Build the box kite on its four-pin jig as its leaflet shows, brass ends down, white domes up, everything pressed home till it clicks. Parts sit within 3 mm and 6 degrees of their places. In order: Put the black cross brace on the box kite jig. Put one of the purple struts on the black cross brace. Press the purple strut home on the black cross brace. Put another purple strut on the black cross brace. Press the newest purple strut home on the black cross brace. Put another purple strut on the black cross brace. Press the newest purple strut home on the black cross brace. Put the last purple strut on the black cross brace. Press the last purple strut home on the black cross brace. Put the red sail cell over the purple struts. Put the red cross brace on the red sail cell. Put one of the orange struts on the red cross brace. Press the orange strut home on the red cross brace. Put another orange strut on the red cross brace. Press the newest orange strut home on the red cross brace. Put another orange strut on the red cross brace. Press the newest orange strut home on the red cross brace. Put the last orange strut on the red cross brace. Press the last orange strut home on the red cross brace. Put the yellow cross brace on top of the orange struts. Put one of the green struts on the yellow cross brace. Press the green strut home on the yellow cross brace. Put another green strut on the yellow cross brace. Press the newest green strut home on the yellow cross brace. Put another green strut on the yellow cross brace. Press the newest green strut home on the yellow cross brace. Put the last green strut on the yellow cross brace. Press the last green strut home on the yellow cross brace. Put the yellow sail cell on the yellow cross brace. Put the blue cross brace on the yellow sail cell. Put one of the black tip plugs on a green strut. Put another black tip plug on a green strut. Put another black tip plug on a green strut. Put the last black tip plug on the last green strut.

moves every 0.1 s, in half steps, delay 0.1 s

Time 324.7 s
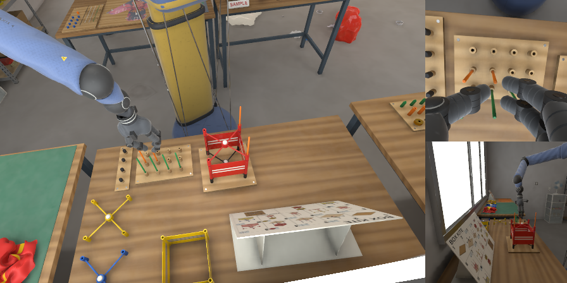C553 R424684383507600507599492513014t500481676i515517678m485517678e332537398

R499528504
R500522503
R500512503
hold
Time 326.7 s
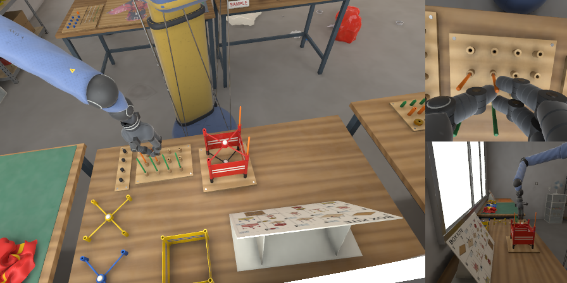C553 R425688383507600507599492513000t500490676i515509678m485505677e332538398

R500434503i500494498
R511416499e484472510
R522404495e492468504
R534398489e500468497
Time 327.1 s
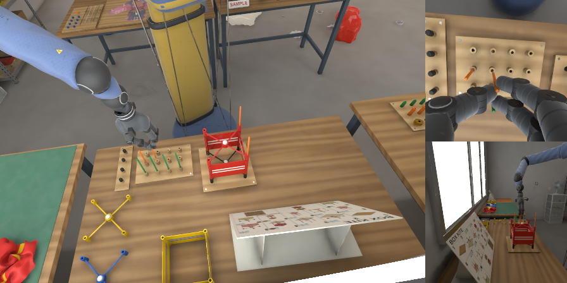C553 R426672383507600507599492513000t500490676i515509678m485504677e328532401

R544402484
R561416477502500501500
R576432471
R590450467
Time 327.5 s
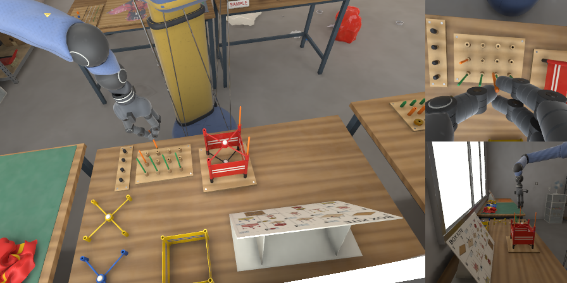C553 R436653379508599507599492513000t500490676i515509678m485504677e335527395

R597464462e583480444
R598472463e592480445
R598472463e585482450
R598472463
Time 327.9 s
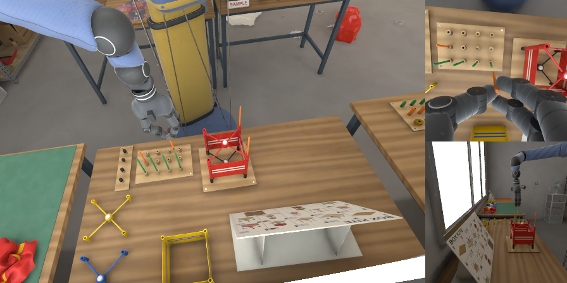C553 R457647370507599508599492513000t500490676i515509678m485504677e354523384

R597472465
R594476465
R589480466e585492470
R566498475e560498479
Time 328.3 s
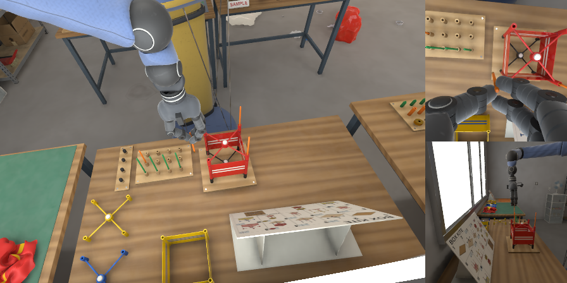C553 R477642362507599508599492513000t500490676i515509678m485504677e374521376

R537514489e540508488
R514512498
hold
hold
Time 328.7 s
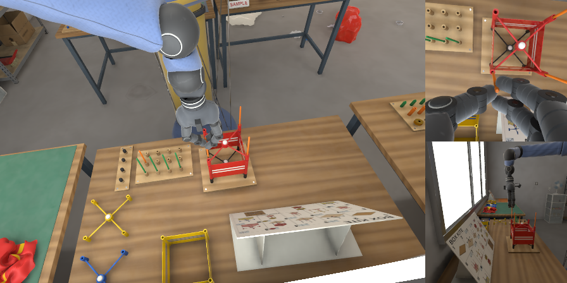C553 R485644359507599508599492513000t500490676i515509678m485504677e379521374

hold
hold
R502502501
R500506503497500500500
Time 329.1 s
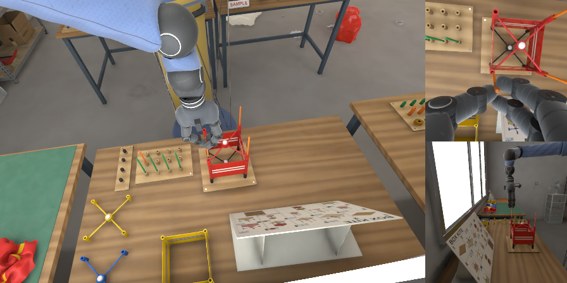C553 R485644359507599508599492513000t500490676i515509678m485504677e379521374

R499508504
R499508504
R500508503
R500506503
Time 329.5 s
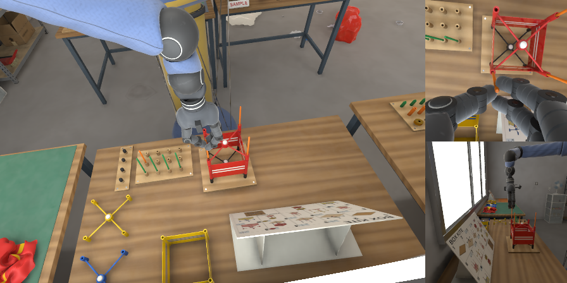C553 R484646359507600507599492513000t500490676i515509678m485504677e379523374

R500506503
R500508503
R502508504
R502506504
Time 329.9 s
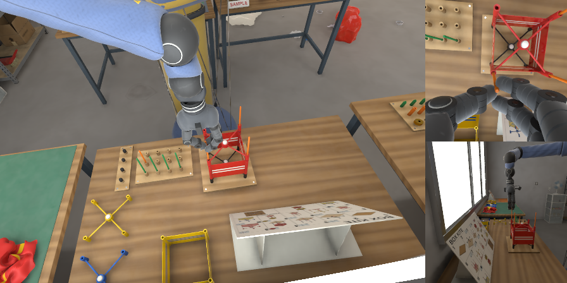C553 R484649359507600506599492513000t500490676i515509678m485504677e380524374

R500502503
hold
R500498503
hold
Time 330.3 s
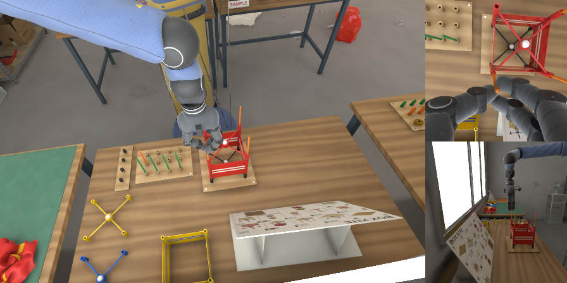C553 R485650359507600506599492513000t500490676i515509678m485504677e380524374

R500498503499500502500t500503499i500496499
Rt500501500i500498500m500499500
R502498504t500499500i500501500m500501500
Rt500498500i500502500m500502500
R500498503t500497500i500503500m500504500
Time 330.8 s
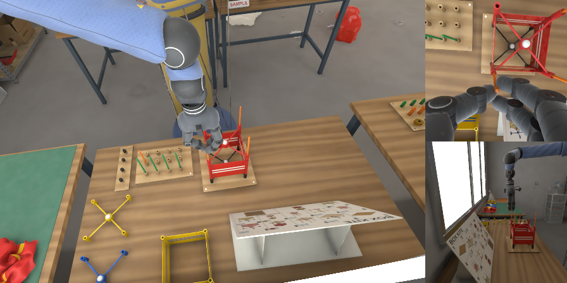C553 R485650359506600506599493513000t500489676i515510679m485505677e380524374

Rt500496499i500504499m500505500
R500496503t500493500i500506500m500510501
R500482503t500495500m500509501
R502468504i500504500
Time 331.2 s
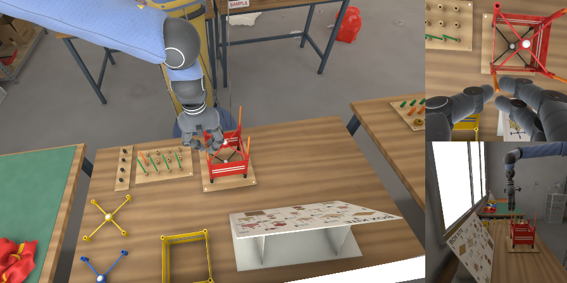C553 R484650359506600506599493513008t500483676i515515678m485512677e380524374

R506458502
R513458500m500502500
R522472497
R528490497e526494493
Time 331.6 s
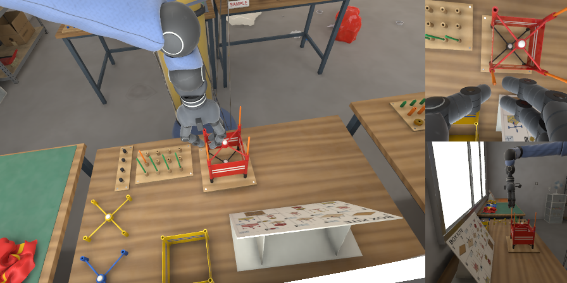C553 R487641359507600506599493513013t500481676i515517678m485517678e381521374

R521500499
hold
hold
hold
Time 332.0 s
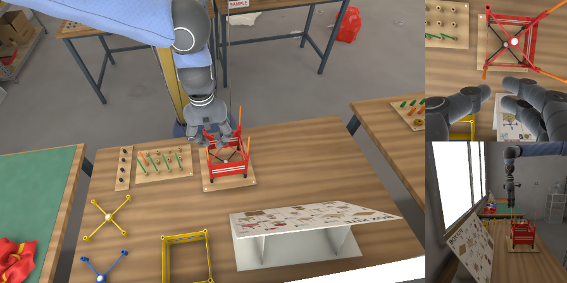C553 R490642358506600506599493513014t500481676i515517678m485518678e384520373

hold
R501496506
R500500516
R497504526
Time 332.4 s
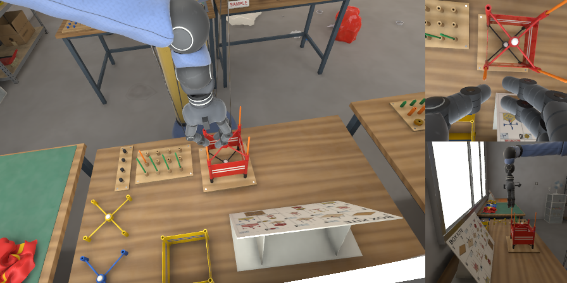C553 R489642359506600506599493513014t500481676i515517678m485518678e384521373

R498506522
R500506510
R502508504
R500508503
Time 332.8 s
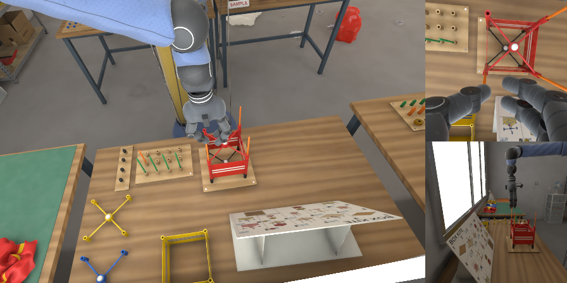C553 R489644361506600506599493513012t500483675i515517678m485518678e383522373

R500508503t500498501
Rt500496502
Rt500495503
Rt500494503
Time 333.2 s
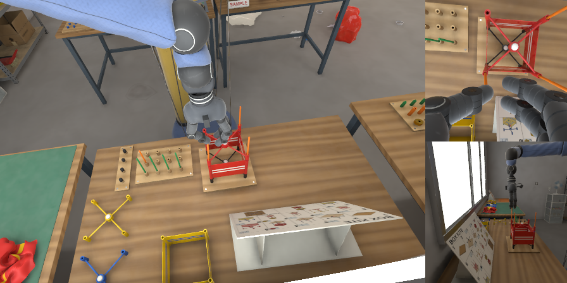C553 R489644361506600506599493513010t500485675i515517678m485518678e384522373

hold
Rt500493503
Rt500492504
Rt500491504
Rt500491504
R499508504
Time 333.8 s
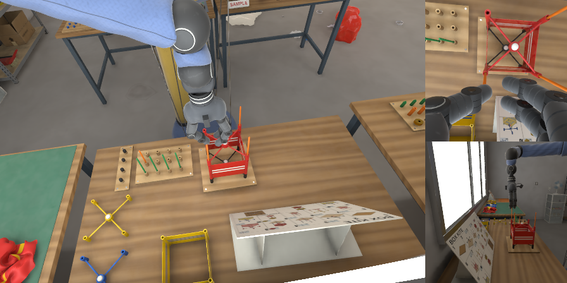C553 R489644361506600506599493513013t500482676i515517678m485518678e384522373

R500498503500500500500
hold
R499496504
R498478506501500498500
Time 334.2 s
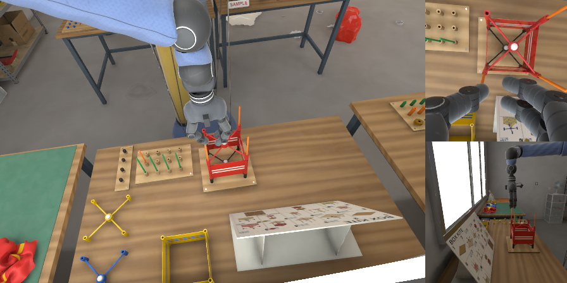C553 R489643361506600506599494513017t500478678i515517678m485518678e384521373

R493462505t500499500
R466468514t500503498
R433488523t500505498
R412510527e412506527
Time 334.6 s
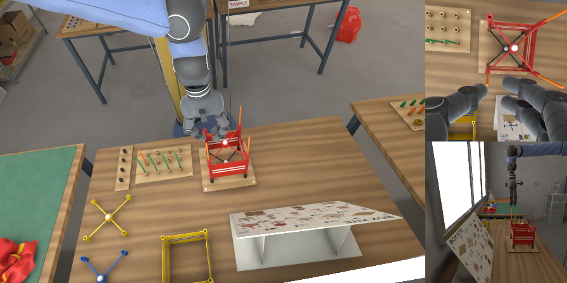C553 R484638363506600506599493513017t500478678i515518678m485518678e374520376

R408526526501500498500
R408540526
R410546526
R415548527
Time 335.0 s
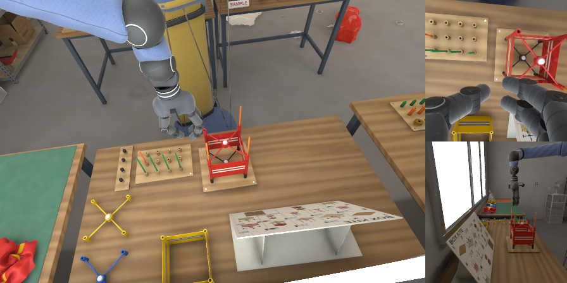C553 R462646368507600506599492513015t500480677i515518678m485518678e356524383

R414548528
R412548527e426520541
R412548527e430516544
R413548525
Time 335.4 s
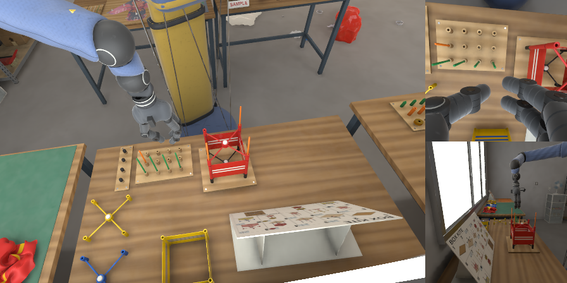C553 R443657374507600507599492513015t500481677i515518678m485518678e341528392

R413548525
R413548525
R415548527501500498500
R418550526
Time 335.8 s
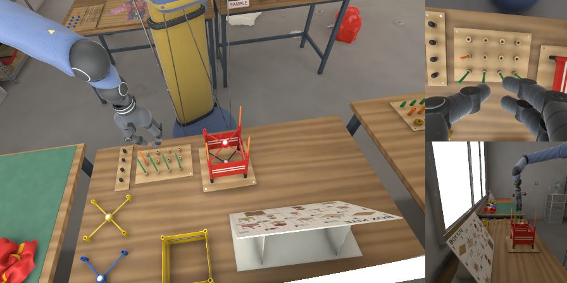C553 R426667378507600507599492513015t500481677i515518678m485518678e326533402

R424550524
R449544516
R475536508e496504505
R495522503
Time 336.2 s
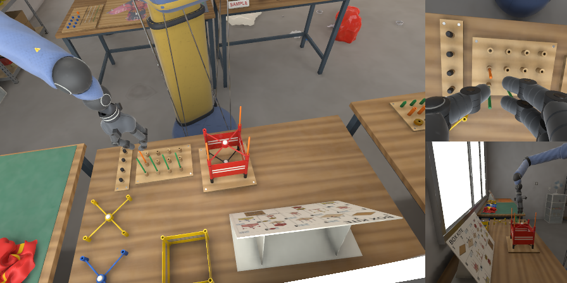C553 R412678382508599507599491513015t500481677i515518678m485518678e321535408

hold
hold
hold
R499496504
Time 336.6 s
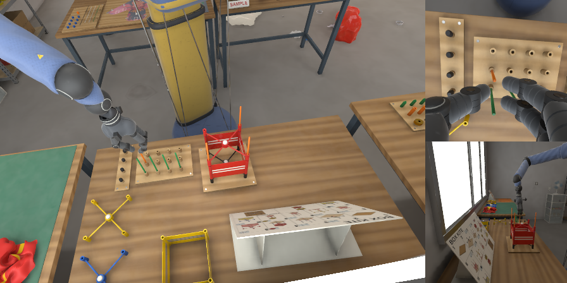C553 R412680382508599507599491513015t500481677i515518678m485518678e321534408

hold
R500496503
hold
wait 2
R500514503
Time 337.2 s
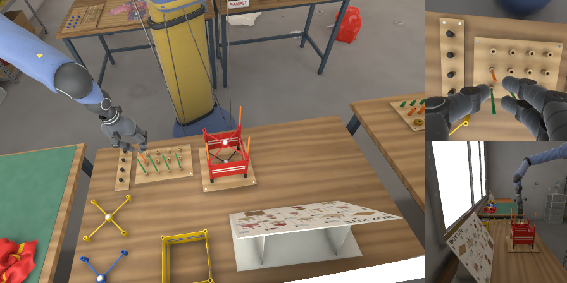C553 R412680382508599507599491513015t500481677i515518678m485518678e321534408

R500528503500500503500
R502534501
R503532500
R500530503
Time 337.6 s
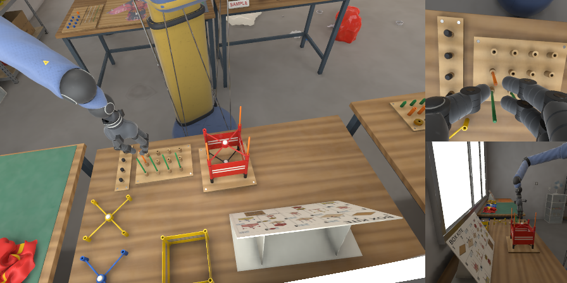C553 R412686382506599508599493513015t500481677i515518678m485518678e324537405

R500524503
R499512504
R500502503
hold
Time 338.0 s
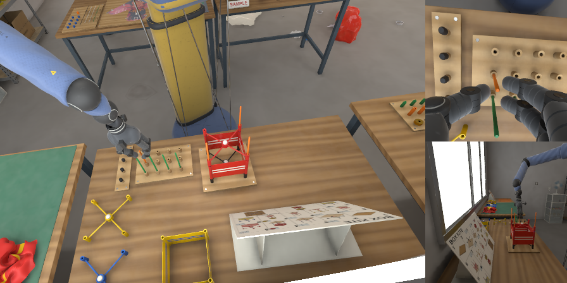C553 R412691382506600508599493513015t500481677i515518678m485518678e325538404

hold
hold
hold
R502496501
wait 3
Rt500506499i500495500m500496500
hold
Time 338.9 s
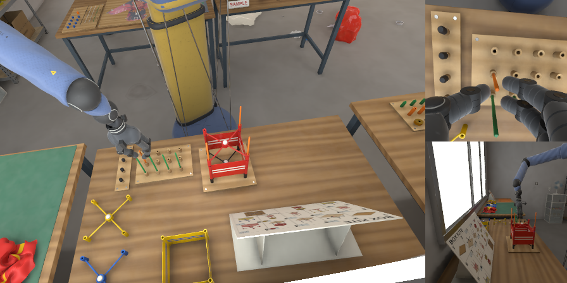C553 R412691382506600508599493513013t500482677i515517678m485517678e325538404

Rt500506500i500495500m500496500
Rt500504500i500495500m500495500
Rt500504500i500495500
Rt500505500i500495500m500495500
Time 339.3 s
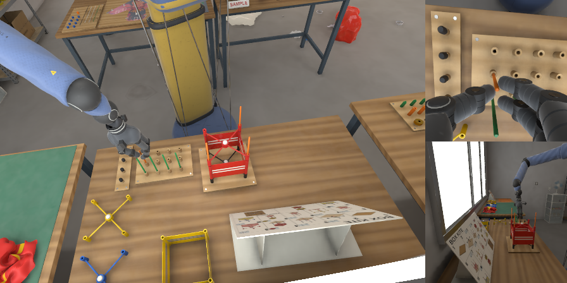C553 R412691382506600508599493513000t500488677i515511678m485511678e325538404

R500488503t500501500i500499500m500495500
R500470503t500502499i500498499m500499500
R500452503t500504497i500495497m500499498
R500442503t500505497m500499498
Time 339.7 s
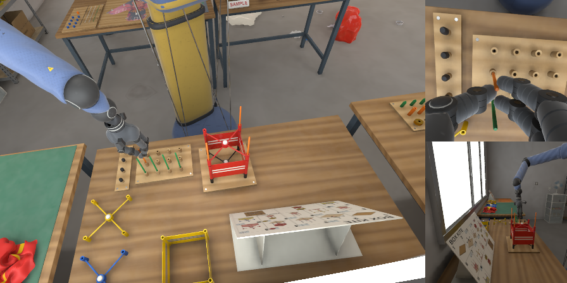C553 R412684382507600507599492513000t500490676i515510678m485508677e323537406

R516434505t500506498i500494498m500498499e488482508
R539428508t500505499e505482494
R564430513e524484476
R582438516e540488463
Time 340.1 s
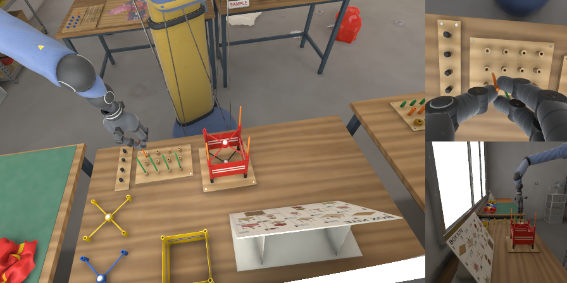C553 R419671383507600507599492513000t500491676i515510678m485507677e324533405

R590446518t500504498e552488454
R592448519e559488452
R592446519e560488453
R589446520e565488454
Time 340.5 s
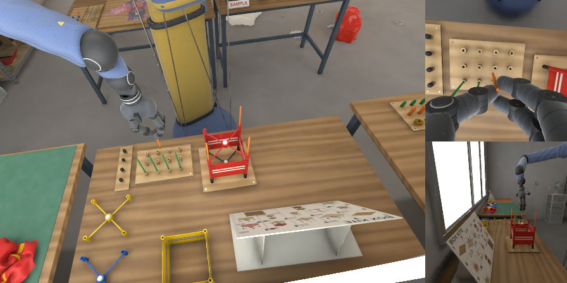C553 R439660386506600507599493513000t500491676i515510678m485507677e336530395

R590446518e566484455
R592446519e569478455
R592448519
R592448519
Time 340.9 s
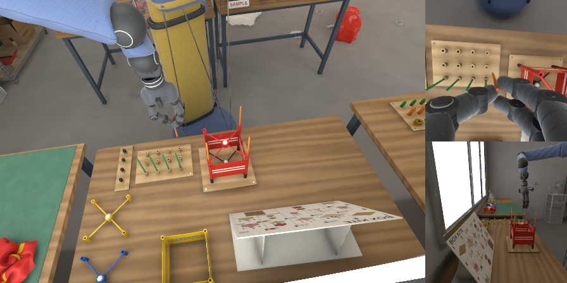C553 R458649390506600507599493513000t500491676i515510678m485507677e352526385

R592452519
R592462519e584484465
R577482515e574490472
R551504513e545502482
